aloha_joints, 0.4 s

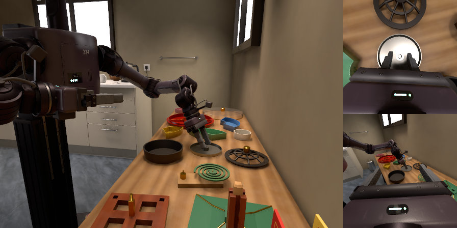R joints -20 48 41 126 -66 42 -129, 393 -220 282, 33 94 -9, 95 -33 1, 110. L joints 45 41 -46 95 -68 -42 -80, 589 174 31, 48 -12 -87, -23 -97 0, 40. Torso joints 662. Base. Camera 723 -651 363, -32 92 -24, 94 33 0
[0.777, 0.715, -0.811, 1.653, -1.186, -0.734, -1.403, 0.36, -0.353, 0.835, 0.709, 2.191, -1.152, 0.730, -2.257, 1.00, 0.662, 0.000, 0.000, 0.000]

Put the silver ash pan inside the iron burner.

[0.766, 0.714, -0.821, 1.643, -1.149, -0.736, -1.429, 0.36, -0.353, 0.835, 0.709, 2.191, -1.152, 0.731, -2.257, 1.00, 0.662, 0.000, 0.000, 0.000]
